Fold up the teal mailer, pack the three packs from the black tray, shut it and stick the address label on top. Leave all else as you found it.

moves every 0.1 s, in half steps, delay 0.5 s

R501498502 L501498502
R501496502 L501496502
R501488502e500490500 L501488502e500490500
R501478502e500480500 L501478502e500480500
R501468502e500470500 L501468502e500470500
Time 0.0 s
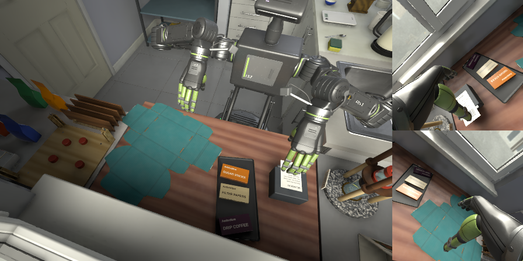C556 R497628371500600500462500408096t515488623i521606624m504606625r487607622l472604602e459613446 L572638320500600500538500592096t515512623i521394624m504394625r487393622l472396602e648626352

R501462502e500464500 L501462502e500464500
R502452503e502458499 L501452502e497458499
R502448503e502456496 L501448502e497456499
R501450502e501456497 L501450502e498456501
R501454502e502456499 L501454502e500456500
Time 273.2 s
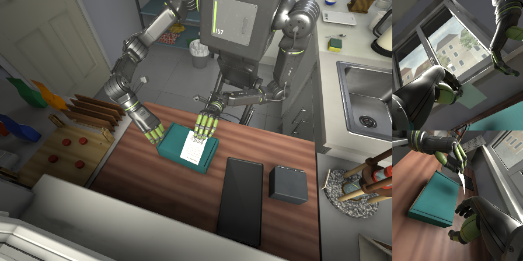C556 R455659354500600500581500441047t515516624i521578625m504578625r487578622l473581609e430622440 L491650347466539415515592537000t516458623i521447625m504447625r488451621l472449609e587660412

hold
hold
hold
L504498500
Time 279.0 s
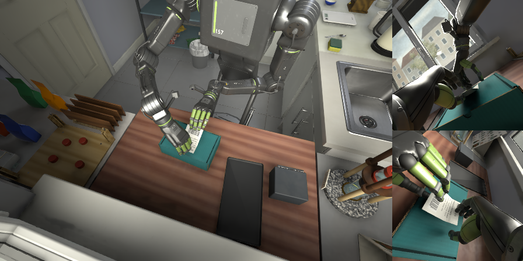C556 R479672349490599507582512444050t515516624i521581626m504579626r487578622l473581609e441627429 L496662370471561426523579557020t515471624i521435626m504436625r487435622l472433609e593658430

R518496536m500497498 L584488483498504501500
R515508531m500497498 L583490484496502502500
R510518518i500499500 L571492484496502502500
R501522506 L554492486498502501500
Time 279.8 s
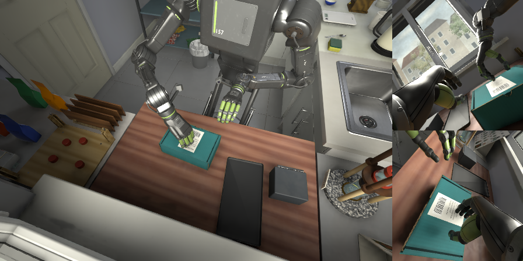C556 R482671357488599508581514444048t514515624i521578625m504578625r487578622l473581609e438628434 L527657367467559426524581554020t515471624i521435626m504436625r487435622l472433609e627647425

R508478523
R515486535
R518500536
R514510529
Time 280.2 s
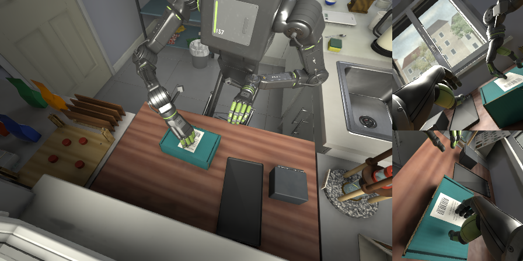C556 R482673357489599507582513444047t514515624i521577625m504577625r487578622l473581609e438629434 L533656366466559426524581553020t515471624i521435626m504436625r487435622l472433609e632645423

R507518517
R503522505
R501514502
Ri500501500
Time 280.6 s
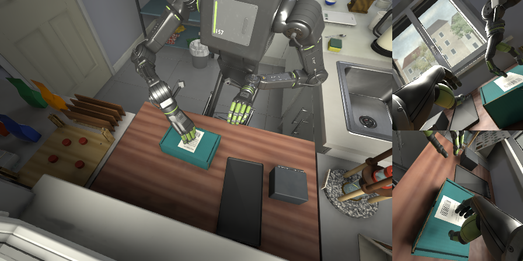C556 R484670363488599508581514444047t514515624i521578626m504578626r487578622l473581609e436629438 L532656366466559426524581553020t515471624i521435626m504436625r487435622l472433609e632645423

Ri500502500
hold
hold
Ri500503500m501502500
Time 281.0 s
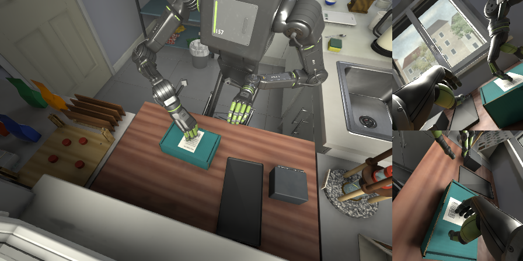C556 R486673365489599507581513444046t514515624i521576625m504577625r487578622l473580609e437631440 L532656366466559426524581553020t515471624i521435626m504436625r487435622l472433609e632645423

hold
L498498501
Ri500503501m500502501
L498500501
Ri500504501
hold
R498504501i501504500
R498486501
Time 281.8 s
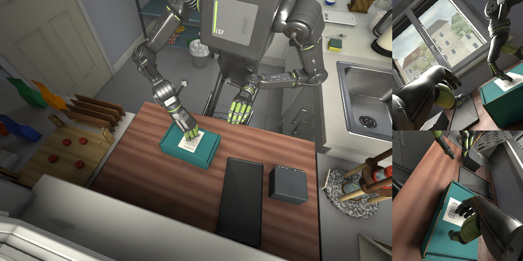C556 R486673365489599507581513443046t514515624i521577625m504577625r487578622l473580609e437631440 L532656366466559426524581553020t515471624i521435626m504436625r487435622l472433609e631645423

R495462503 L500498500
R475448512499504498500i500499500
R447450524495510496500m500499500
R425462534493514492500i499498500
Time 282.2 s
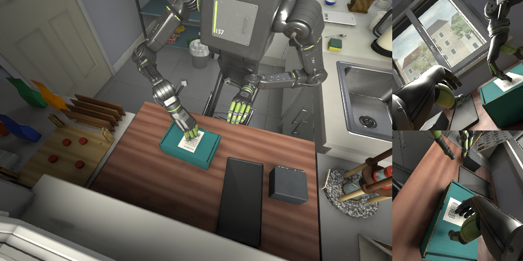C556 R486673366489599508581513444048t514515624i521578625m504578625r487578622l473580609e437631440 L532656366466559426524581553020t515471624i521435626m504436625r487435622l472433609e631645423

R412472539493516492500
R410478540493516492500
R414480538493516492500
R427484533493514492500
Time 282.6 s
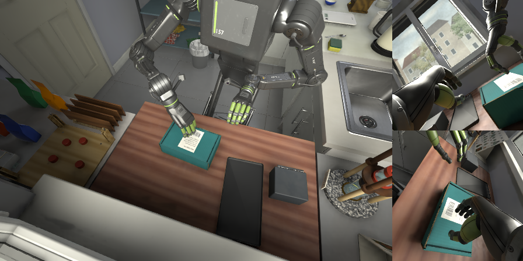C556 R480664368490599507580512441048t514516624i522579625m504579626r487578622l473580609e432627444 L532656366466559426524581553020t515471624i521435626m504436625r487435622l472433609e631645423

R445486524495510496500
R468492513499506498500
hold
R500500500500500500500
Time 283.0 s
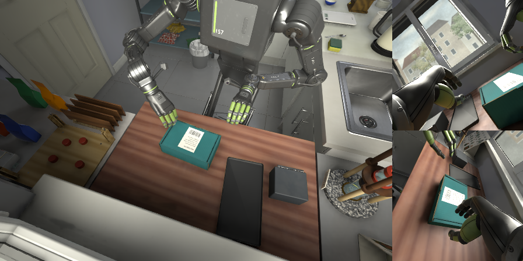C556 R461659376497600502572503431048t514516624i521578625m504578626r487578622l473580609e424623461 L532656366466559426524581553020t515471624i521435626m504436625r487435622l472433609e631645423

hold
hold
hold
R503498501
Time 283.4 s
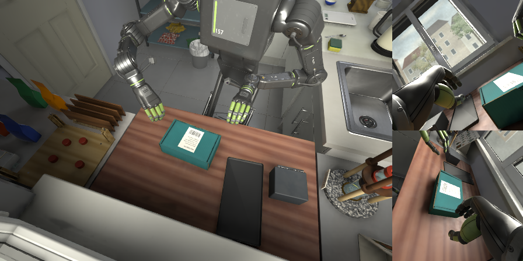C556 R453657379500600500568500427048t514516624i521578625m504578626r487578622l473580609e421620468 L532656366466559426524581553020t515471624i521435626m504436625r487435622l472433609e631645423

R512500498501498502500
R536506491504494503500
R562512484505490504500
R581516478506486506500
R594516476507482508500
R598518476508482510500
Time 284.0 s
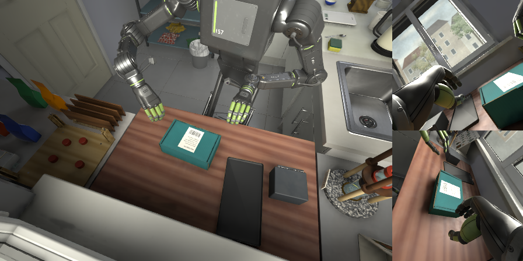C556 R454658379500600500569500428048t514516624i521578625m504578626r487578622l473580609e422621467 L532656366466559426524581553020t515471624i521435626m504436625r487435622l472433609e631645423

R592522477507484508500
R582528480506486506500
R560532485503490505500
R530538493502494504500
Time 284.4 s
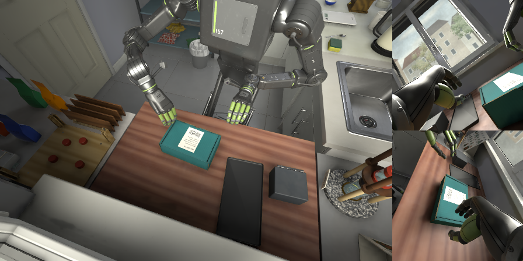C556 R470661375495600504576506435048t514516624i521578625m504578626r487578622l473580609e426625455 L532656366466559426524581553020t515471624i521435626m504436625r487435622l472433609e631645424

R507538501500498500500
R499530503
R498518501
R499510503
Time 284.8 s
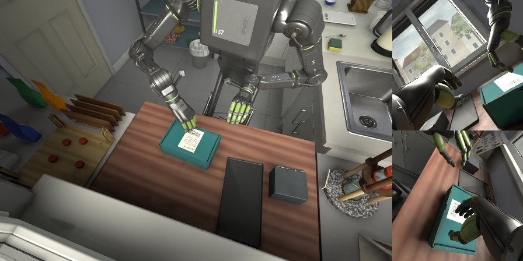C556 R487667371489599508582514444048t514516624i521578625m504578626r487578622l473580609e434630442 L532656366466559426524581553020t515471624i521435626m504436625r487435622l472433609e631645424

hold
hold
R496484502
R491460505m499503500
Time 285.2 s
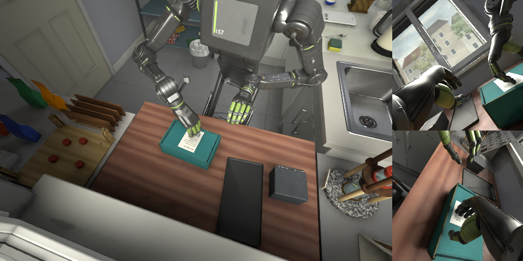C556 R488673370489599507582513445046t514516624i521577625m504577625r487578622l473580609e436632443 L532656366466559426524581553020t515471624i521435626m504436625r487435622l472433609e631645424

R470446512497506499500i501500500m500501500
R444448522495510496500
R422460532493514492500m500499500
R412474535493516492500
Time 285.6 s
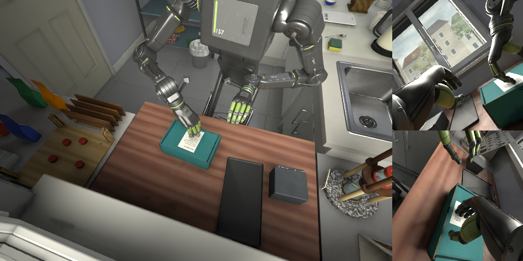C556 R488672371489599508582513445047t515516624i521578625m504577625r487578622l473580609e436632443 L532656366466559426524581553020t515471624i521435626m504436625r487435622l472433609e631645423

R410480536493516492500
R412480535495516491500
R425482530496514493500
R443486520495510496500
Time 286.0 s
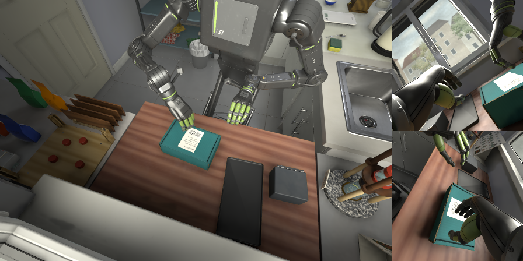C556 R477662374492600505579509439047t514516624i521578625m504578625r487578622l473580609e429627451 L532656366466559426524581553020t515471624i521435626m504436625r487435622l472433609e631645423

R469492510
hold
hold
R502500499
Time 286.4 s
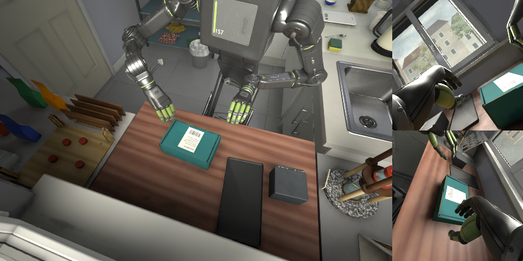C556 R459658382499600501571501430047t515516624i522578625m504578625r487578622l473580609e422621468 L532656366466559426524581553020t515471624i521435626m504436625r487435622l472433609e631645423

hold
hold
hold
hold
